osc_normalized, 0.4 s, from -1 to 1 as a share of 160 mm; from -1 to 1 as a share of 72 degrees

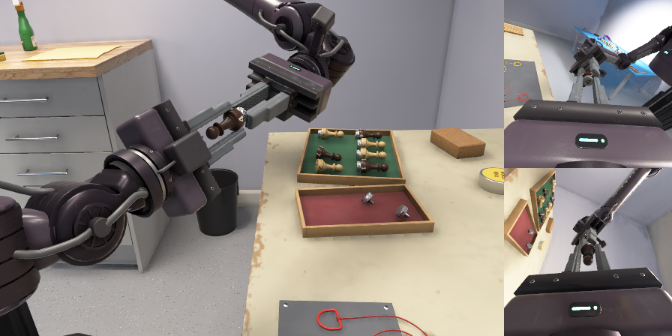R 446 282 193, -16 98 12, -42 -18 89, 26. L 442 316 196, 13 -98 -13, -94 -16 30, 19. Camera 803 -10 350, -67 61 -43, 69 72 -5

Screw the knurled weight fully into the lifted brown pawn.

[0.003, -0.004, 0.000, 0.003, -0.014, 0.002, 1.00, -0.002, -0.001, -0.003, 0.003, 0.010, 0.001, 0.44]
